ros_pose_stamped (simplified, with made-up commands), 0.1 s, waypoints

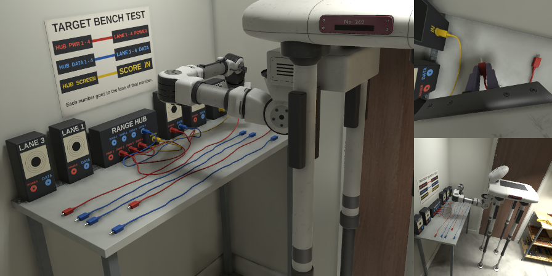R 678 -387 928, 20 -39 -90, -89 -45 0, 15. Base. Camera -333 999 1450, 61 -71 -35, -77 -63 -7
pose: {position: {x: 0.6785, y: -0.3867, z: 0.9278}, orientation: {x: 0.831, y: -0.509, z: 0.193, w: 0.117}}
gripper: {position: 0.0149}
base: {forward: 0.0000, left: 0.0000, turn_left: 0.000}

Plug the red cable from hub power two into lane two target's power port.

pose: {position: {x: 0.7006, y: -0.3473, z: 0.9315}, orientation: {x: 0.901, y: -0.370, z: 0.209, w: 0.085}}
gripper: {position: 0.0000}
base: {forward: 0.0003, left: 0.0002, turn_left: 0.000}
